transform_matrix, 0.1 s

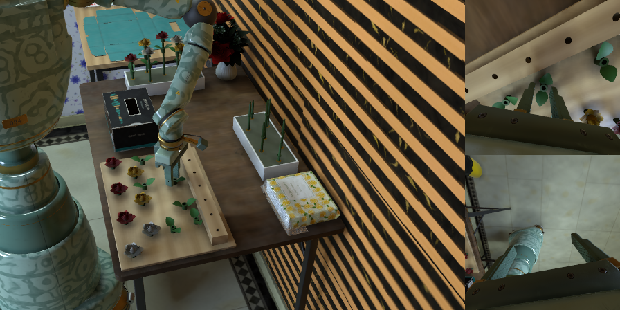R 368 -298 283, 0 0 -100, 0 -100 0, 110. L 298 349 27, -1 0 -100, 59 -81 -1, 30. Base. Camera 1339 -184 1040, -64 45 -62, 55 83 4
right matrix: 1.000 0.001 0.000 0.368 0.001 -1.000 -0.001 -0.298 0.000 0.001 -1.000 0.283; gripper: 0.110
left matrix: 0.808 0.588 -0.011 0.298 0.588 -0.809 0.000 0.349 -0.009 -0.006 -1.000 0.027; gripper: 0.030
base: 0.000 0.000 0.000

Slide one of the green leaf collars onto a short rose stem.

left matrix: 0.808 0.589 -0.011 0.299 0.589 -0.808 -0.001 0.349 -0.009 -0.006 -1.000 0.026; gripper: 0.000
